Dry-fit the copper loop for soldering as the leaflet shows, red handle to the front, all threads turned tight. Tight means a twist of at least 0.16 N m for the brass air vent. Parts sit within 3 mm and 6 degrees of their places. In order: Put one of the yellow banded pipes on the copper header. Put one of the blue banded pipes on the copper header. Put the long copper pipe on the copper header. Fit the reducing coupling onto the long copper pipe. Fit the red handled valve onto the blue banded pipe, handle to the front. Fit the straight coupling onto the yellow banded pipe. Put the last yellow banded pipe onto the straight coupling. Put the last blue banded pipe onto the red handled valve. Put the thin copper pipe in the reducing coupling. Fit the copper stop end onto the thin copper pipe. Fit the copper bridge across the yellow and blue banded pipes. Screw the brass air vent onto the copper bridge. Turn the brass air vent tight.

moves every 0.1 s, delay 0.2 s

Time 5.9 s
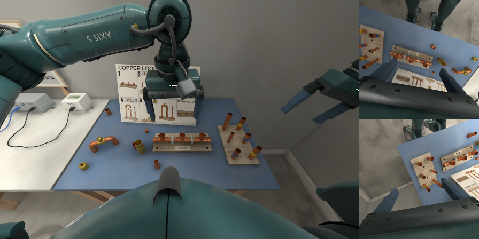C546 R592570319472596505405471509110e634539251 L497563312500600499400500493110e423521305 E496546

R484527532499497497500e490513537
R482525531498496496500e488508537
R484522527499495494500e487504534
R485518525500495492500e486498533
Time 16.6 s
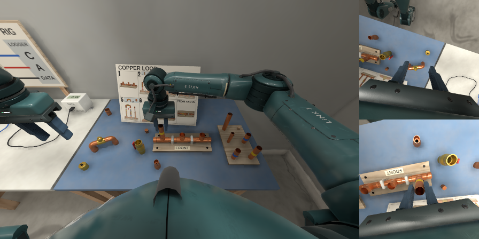C546 R481601332499600497400499493035e556544317 L416571301500600500400500494052e366535247 E496546

hold
R500497500
R500489500
R503479500500500500510
R509468498
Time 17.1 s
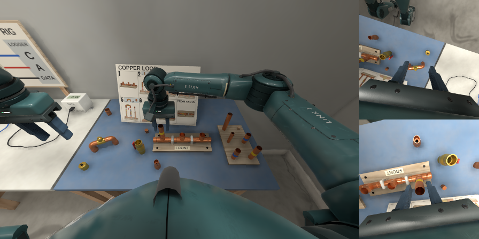C546 R481600332499600497400499493038e556543317 L416571301500600500400500494052e367535247 E496546

R519466495
R535476491
R547491489501500499500
R553500488
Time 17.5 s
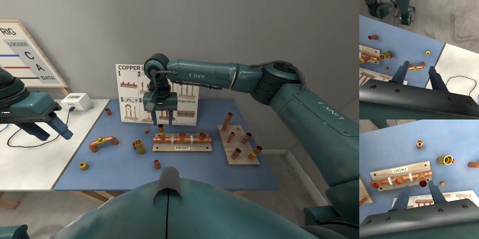C546 R487588330499600498400499493048e565538317 L416571301500600500400500494052e367535247 E496546

R553504487
R553505486
R553506486500500499500
R553506486501500499500
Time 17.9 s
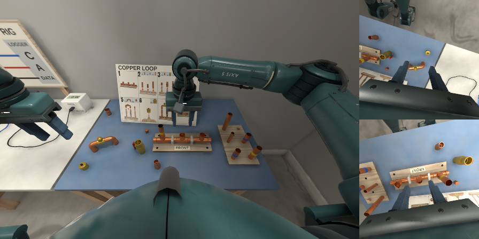C546 R508588325499600499400499494048e586539311 L416571301500600500400500494052e366535247 E496546

R553507487
R554506487
R553506487500500500500e547500461
R553507486e543498457
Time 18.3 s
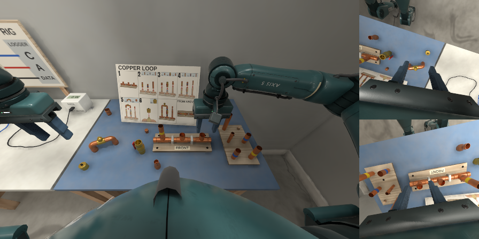C546 R530590319500600499400499493048e606540299 L416571301500600500400500494052e367535247 E496546

R550510487501500499500
R545517489
R536522491
R520524495
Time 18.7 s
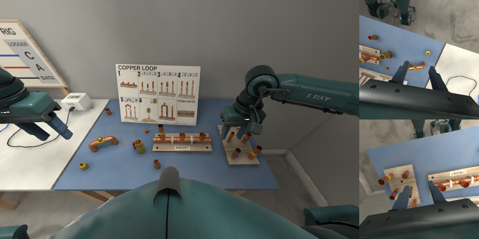C546 R551593314499600501400499493048e622541281 L416571301500600500400500494052e366535247 E496546

R506521498
R500513500500501499500
R500506500
hold
